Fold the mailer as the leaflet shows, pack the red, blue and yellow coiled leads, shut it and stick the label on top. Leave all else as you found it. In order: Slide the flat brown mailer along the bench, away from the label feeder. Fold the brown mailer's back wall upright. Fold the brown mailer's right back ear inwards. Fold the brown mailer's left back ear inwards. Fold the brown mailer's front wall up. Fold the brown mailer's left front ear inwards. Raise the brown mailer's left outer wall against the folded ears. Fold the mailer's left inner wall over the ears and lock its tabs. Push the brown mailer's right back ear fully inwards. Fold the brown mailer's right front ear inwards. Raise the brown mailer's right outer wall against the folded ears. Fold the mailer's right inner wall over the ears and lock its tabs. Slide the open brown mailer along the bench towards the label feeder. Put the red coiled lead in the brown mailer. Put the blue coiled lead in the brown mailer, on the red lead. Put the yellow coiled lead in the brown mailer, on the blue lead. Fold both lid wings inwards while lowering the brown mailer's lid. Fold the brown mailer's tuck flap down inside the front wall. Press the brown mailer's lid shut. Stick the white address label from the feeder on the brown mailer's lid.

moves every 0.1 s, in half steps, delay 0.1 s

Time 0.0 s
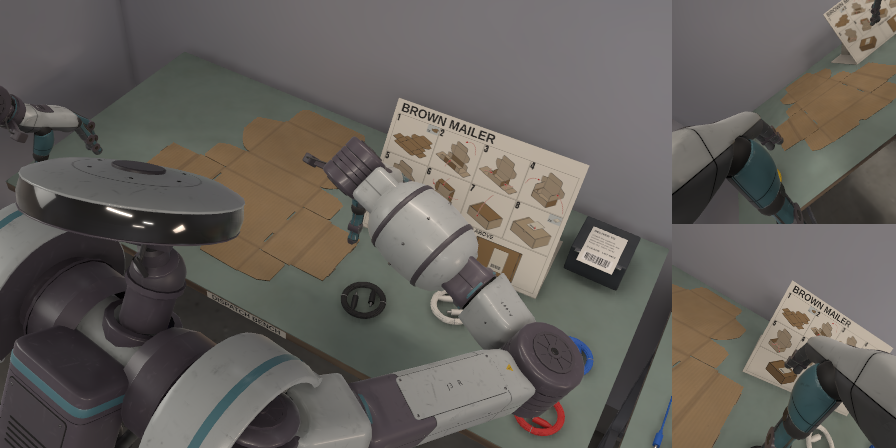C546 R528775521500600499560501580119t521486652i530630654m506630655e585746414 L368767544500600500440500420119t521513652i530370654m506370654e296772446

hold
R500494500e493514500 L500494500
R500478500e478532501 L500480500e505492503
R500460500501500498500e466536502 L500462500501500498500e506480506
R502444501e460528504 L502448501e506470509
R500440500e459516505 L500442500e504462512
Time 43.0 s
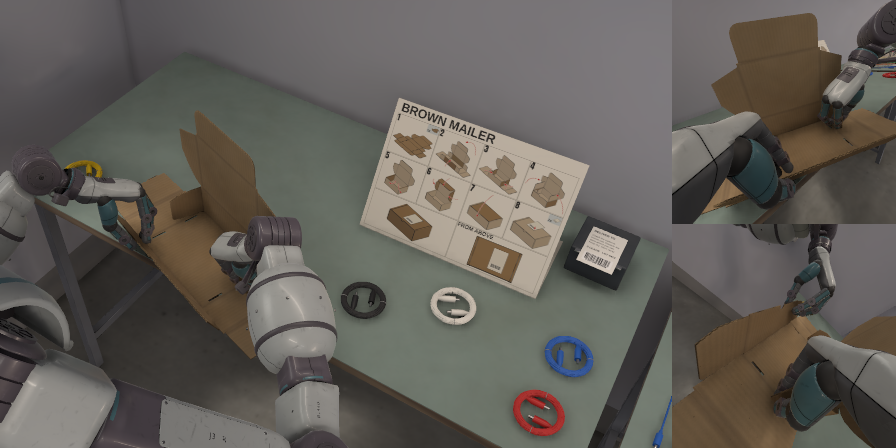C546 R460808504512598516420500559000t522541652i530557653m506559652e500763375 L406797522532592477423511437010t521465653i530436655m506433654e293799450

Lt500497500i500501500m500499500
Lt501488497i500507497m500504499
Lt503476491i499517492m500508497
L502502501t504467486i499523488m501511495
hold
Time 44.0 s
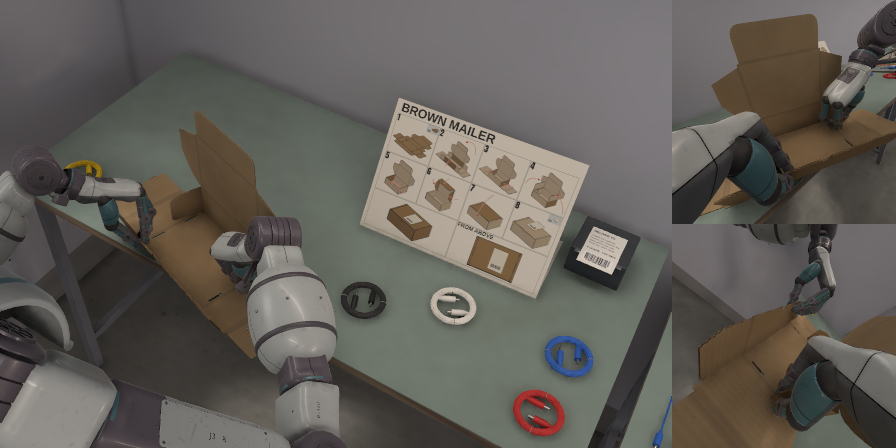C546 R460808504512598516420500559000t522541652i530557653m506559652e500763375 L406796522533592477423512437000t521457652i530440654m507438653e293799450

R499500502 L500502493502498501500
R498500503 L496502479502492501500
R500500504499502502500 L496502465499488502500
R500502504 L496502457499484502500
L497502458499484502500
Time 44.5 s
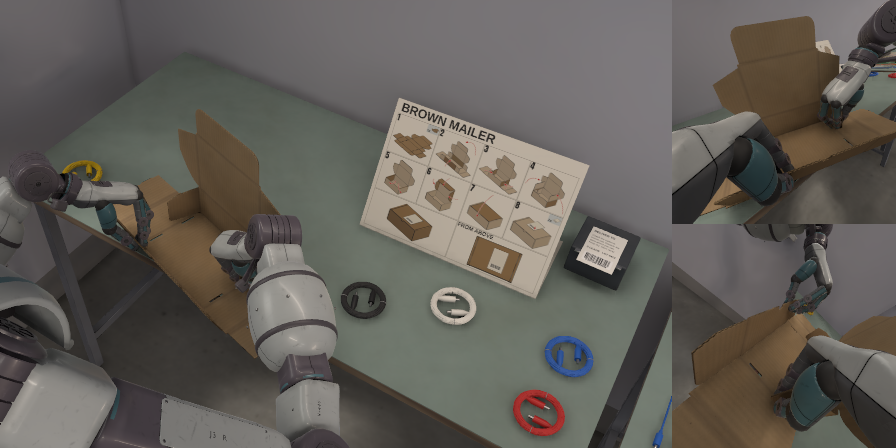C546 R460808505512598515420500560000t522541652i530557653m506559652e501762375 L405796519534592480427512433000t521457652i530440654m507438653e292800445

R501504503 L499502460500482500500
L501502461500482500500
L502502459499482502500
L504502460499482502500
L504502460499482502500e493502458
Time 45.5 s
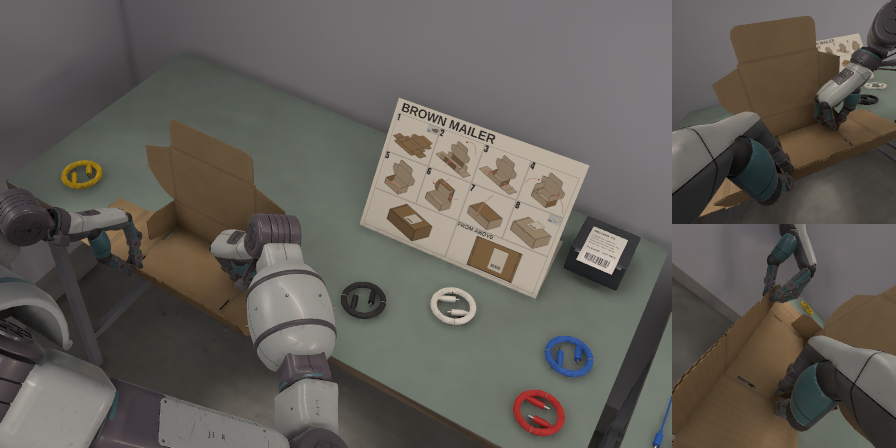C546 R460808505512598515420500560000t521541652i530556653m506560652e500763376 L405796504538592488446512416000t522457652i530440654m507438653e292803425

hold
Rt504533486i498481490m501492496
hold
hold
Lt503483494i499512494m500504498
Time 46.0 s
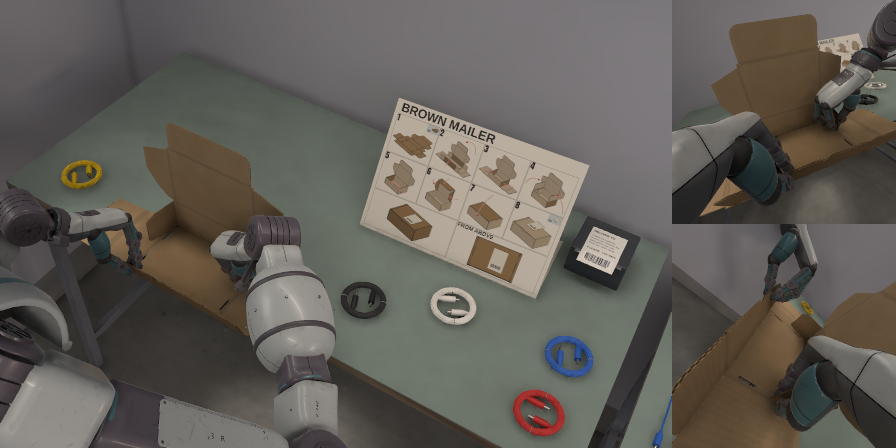C546 R460808505512598516420500560000t521541652i530556653m506560652e500763375 L405796503538592488446512416000t522457652i530440654m507438653e292803425

Lt501500500i500501500m500501500
Lt500501500i500499500m500499500
hold
Lt500499499i500499499m500499499
Lt500499499i500495501m500498500
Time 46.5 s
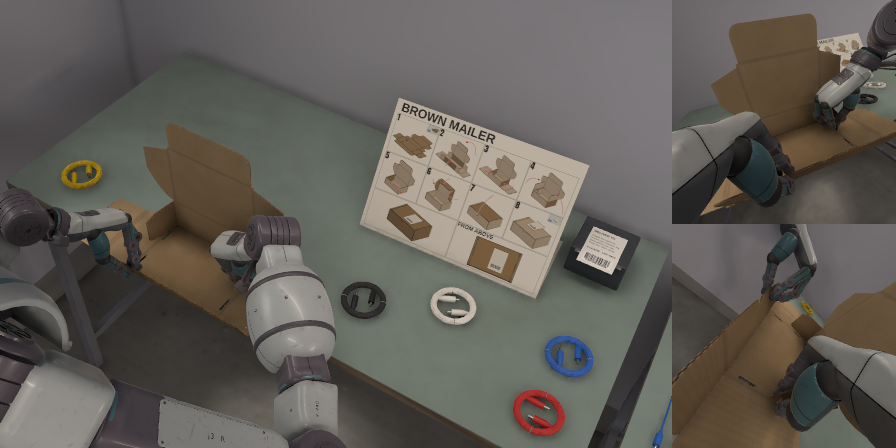C546 R460808505512598516420500560000t521541652i530556653m506560652e500763375 L405796503537592488446511417002t522462653i531441654m507437653e292803425

Lt500502499i500489501m500494500
Lt500502500i500482500m500490502
Lt500503501i500483499m499491502
Lt500501501i500491500m499494501
Lt500499501
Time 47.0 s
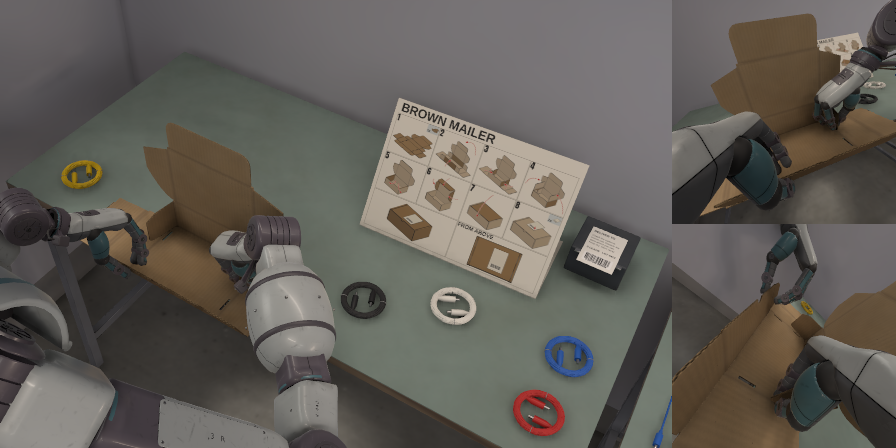C546 R460808505512598516420500560000t521541652i530556653m506560652e500763375 L405796503537592488446511417019t521465653i530424654m507427654e292803425

Lt500498500i499501501
L499488497t500498500m500499500
L495462490t500498500
L484450483504504498500
L471458482506514494500t500498500
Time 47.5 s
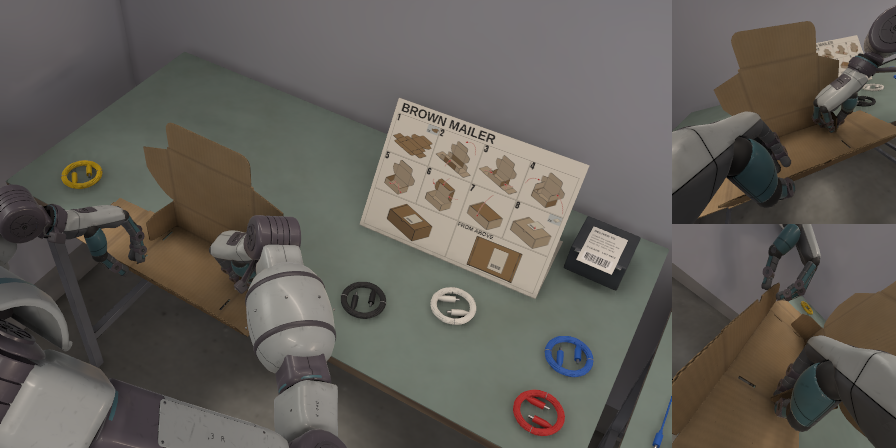C546 R460808505512598516420500560000t521541652i530556653m506560652e500763375 L404792502538592488446511417019t521463653i529424655m506425654e292803426

L459484482508524491500
L450504481510532487500t500498500
L446522481511536486500t500498500
L443526481512538484500e367444495
L445528483512538484500e372436501
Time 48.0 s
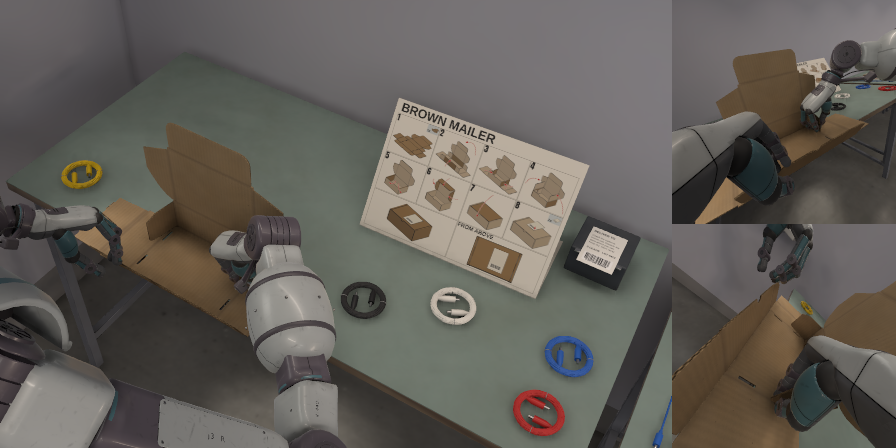C546 R460808505512598516420500560000t521541652i530556653m506560652e500763375 L393789496543589487430524433016t522460653i529424655m506424654e271796426

L445528483511538483500e377428509
L446526485511538483500e386420521
L449528492512538484500e401424531
L455530500512536484500e426436536
L461532509511536486500e454456537
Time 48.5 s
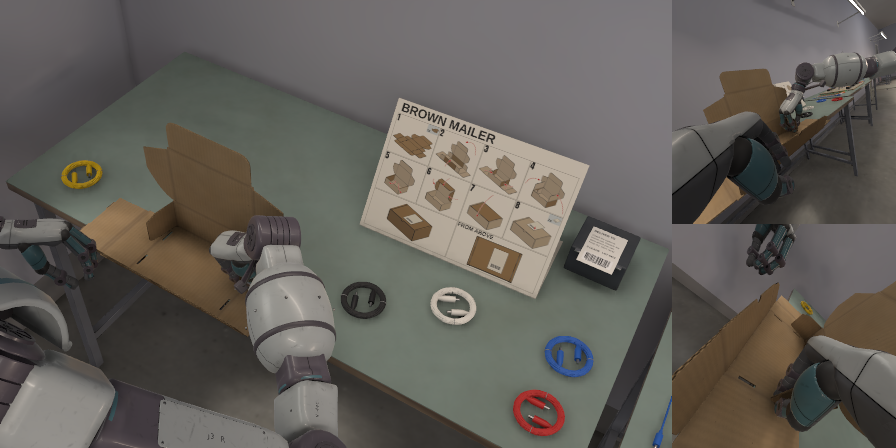C546 R460808505512598516420500560000t521541652i530556653m506560652e500763375 L380795492550585483417541462016t522460653i529424655m506424654e242779429

L468540518508532486500e485480528
L476558527506526490500
L491564534504516493500
L506554539
L515530544
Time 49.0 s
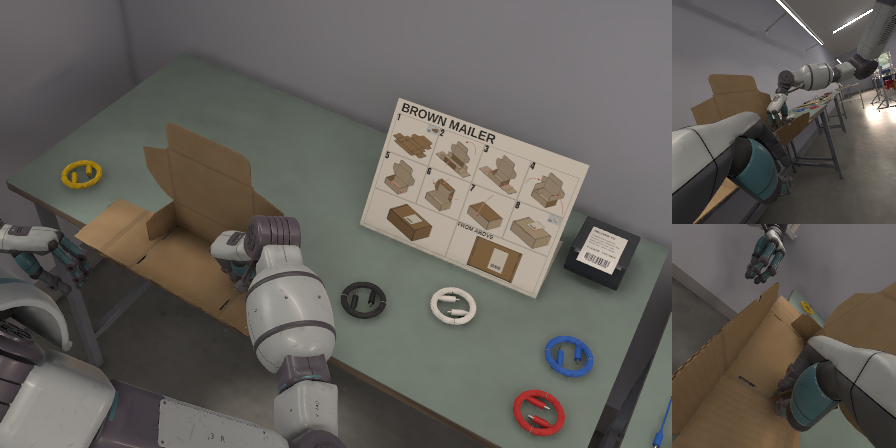C546 R460808505512598516420500560000t521541652i530556653m506560652e500763375 L374807497553581477416551483016t522460653i529424655m506424654e239775435

L513508548
L510492548
L508486547
L509484546
L516482543500500500500m499500501
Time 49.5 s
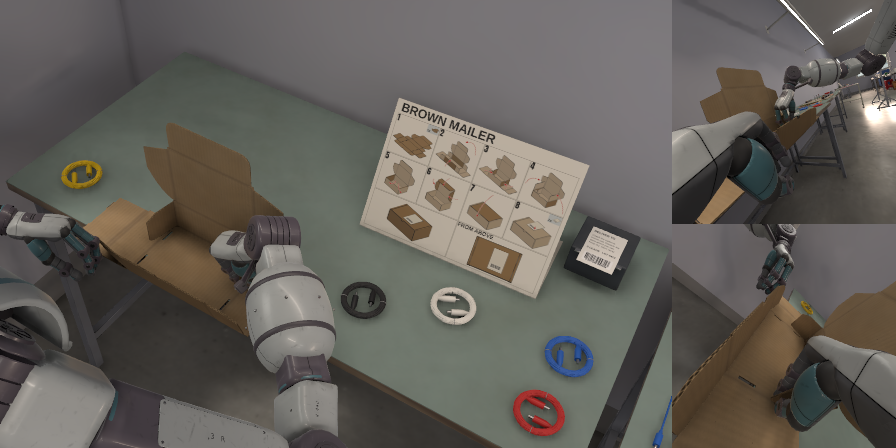C546 R460808505512598516420500560000t521541652i530556653m506560652e500763375 L377807508553582477415550483015t522460653i529424655m506424654e244778443

L523482542
L527482540
L523486531m500499500
L513492517
hold
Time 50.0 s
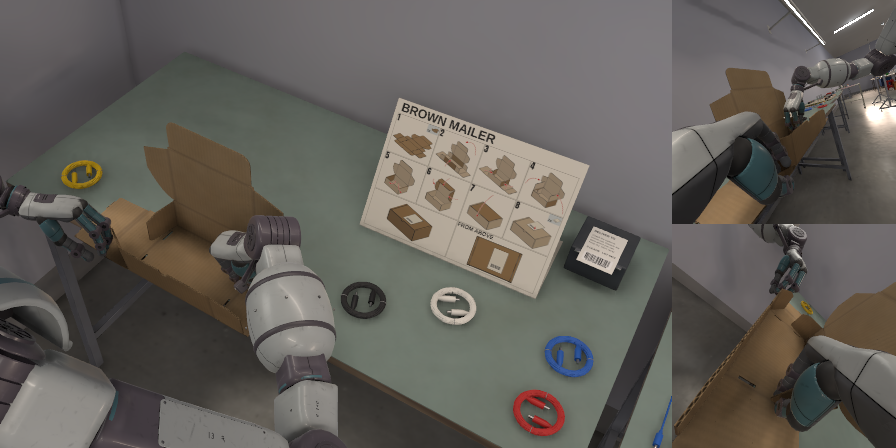C546 R460808505512598516420500560000t521541652i530556653m506560652e500763375 L381803517553582477415551484015t522460653i529424655m506425655e249779452

hold
hold
hold
Lm500498500
L503504502
hold
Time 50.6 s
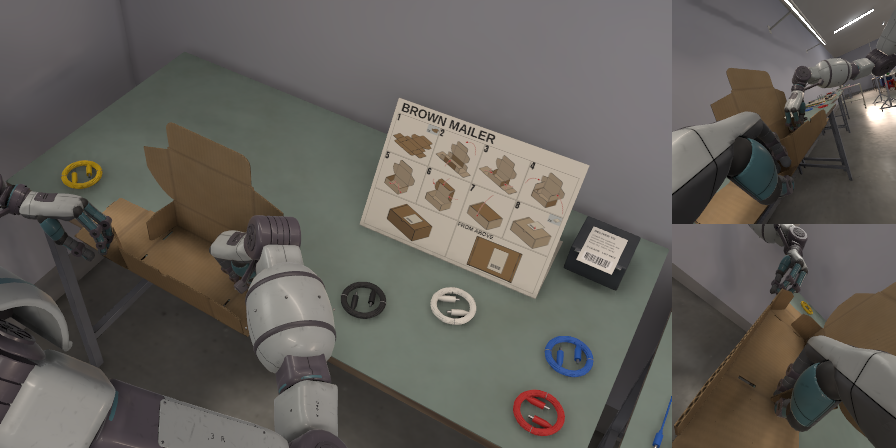C546 R460808505512598516420500560000t521541652i530557653m506560652e500763375 L381803517553582477415551484016t522460653i529424655m506424654e249779453

hold
hold
L531492514
L559482527
L579478525
L579482509m500500501
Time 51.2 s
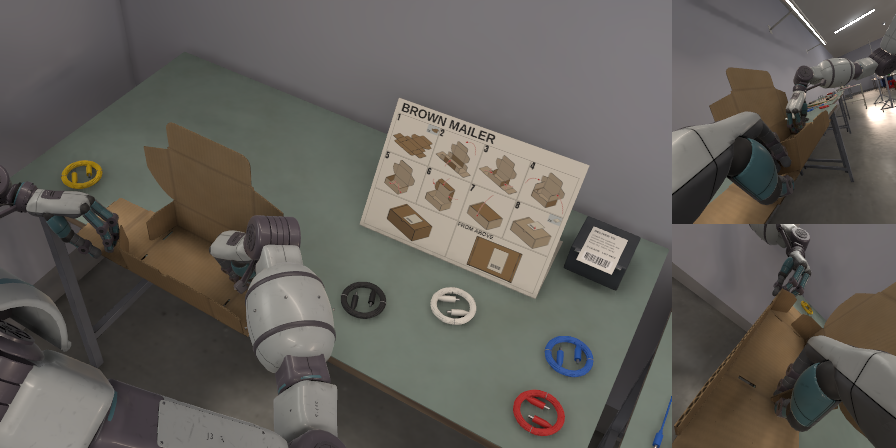C546 R460808505512598516420500560000t521541652i530557653m506560652e500763375 L385802518553581477416551483016t522460653i529424655m506424654e254780456

L577490486
L573496470m500501500
L561506458
L546510456500500500500i501498500
L525508471
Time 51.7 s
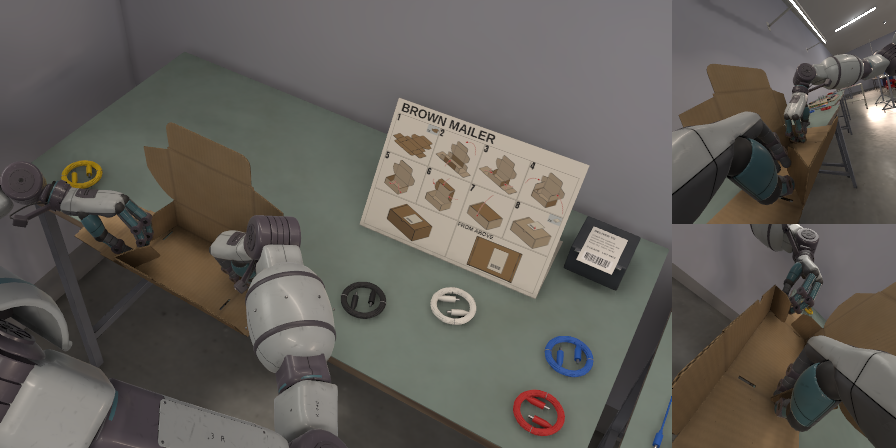C546 R460808505512598516420500560000t521541652i530557653m506560652e500763375 L404799516553582477415550484015t521460653i529425654m506424655e264785462

L504504493
L474496531
L444494557t501500500
L417498566i499501500
L408506554
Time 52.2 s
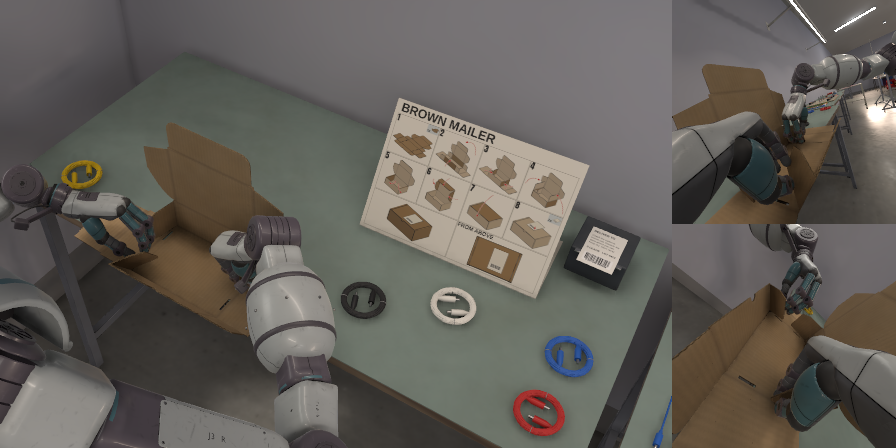C546 R460808505512598516420500560000t521541652i530557653m506560652e500763375 L402798517553582477415550484015t521459653i530424654m506424655e263784462

L435506533
hold
hold
hold
hold
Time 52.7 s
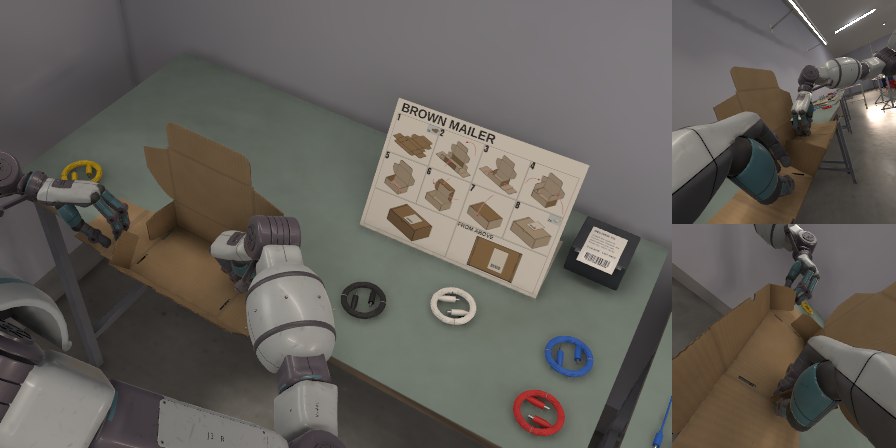C546 R460808505512598516420500560000t521541652i530557653m506560652e500763375 L389799524553582477415551484015t521460653i529425654m506424655e256780461

hold
Le505506496
Le519520484
Le535534470
Le546542463
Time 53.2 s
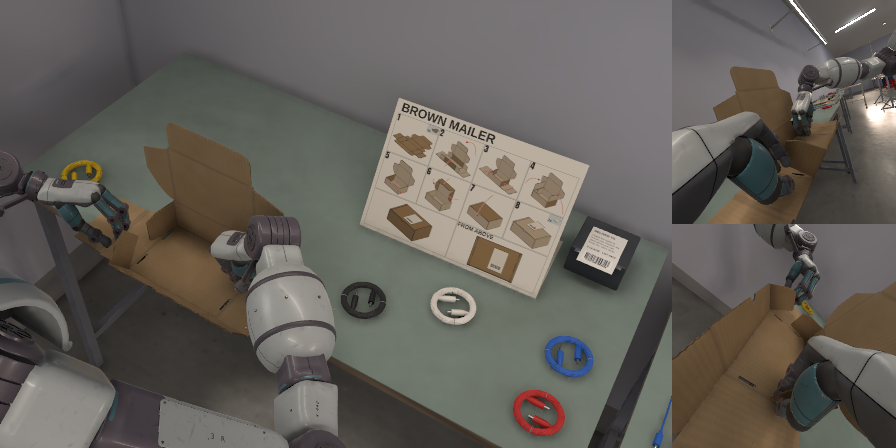C546 R460808505512598516420500560000t521541652i530556653m506560652e500763375 L389799524553582477415550484015t521460653i529425654m506424655e257781460

Le551542463
Le554540465
Le556538466
Le558536467
Le546526475
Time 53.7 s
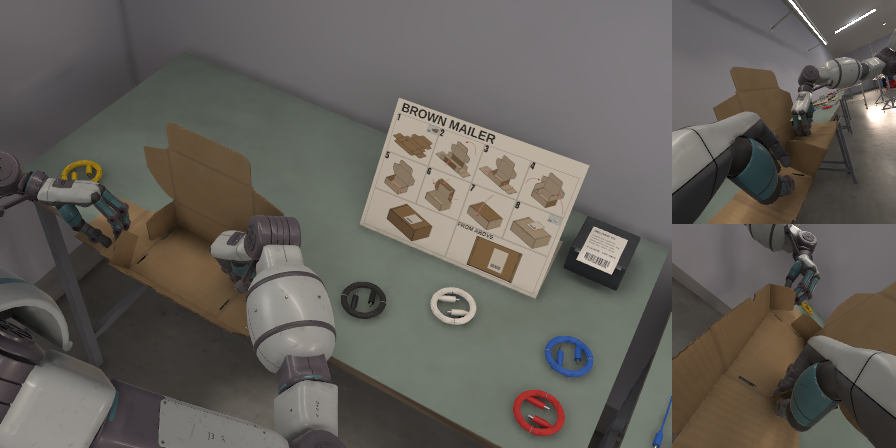C546 R460808505512598516420500560000t521541652i530557653m506560652e500763375 L389799524553582477415551484015t521460653i529425654m506424655e270791451

hold
hold
hold
hold
hold
